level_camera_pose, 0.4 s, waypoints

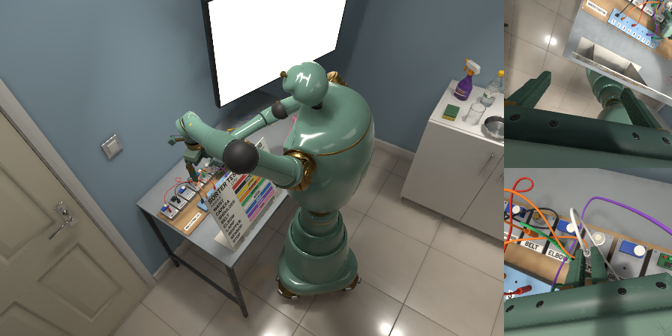R -350 1402 1215, -59 81 5, 8 -1 100, 11. L -275 988 841, 0 100 0, 40 0 92, 110. Base. Camera 1487, -7 77 64, 100 10 0
R412850554441581505508499600011 L431747460500600500540500592110 B500500500

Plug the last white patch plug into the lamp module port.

R412852554444583504508500600000
